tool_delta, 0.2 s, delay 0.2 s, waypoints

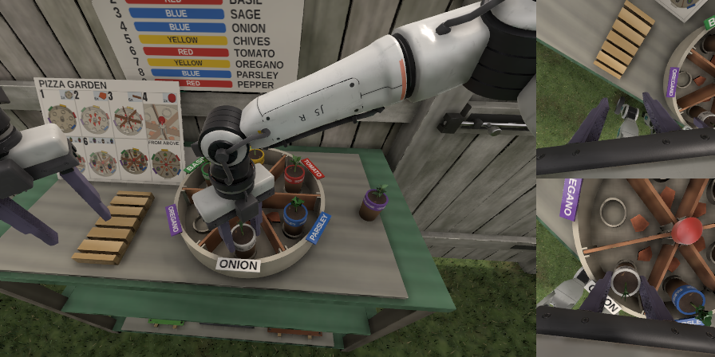R -54 424 235, 0 100 0, 80 0 59, 53. L -327 325 205, 0 100 0, 80 0 60, 69. Base. Head -5 46. Camera 524, 0 72 69, 100 0 0

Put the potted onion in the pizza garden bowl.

R500500499500500500516 L500500500500500500500 E501499
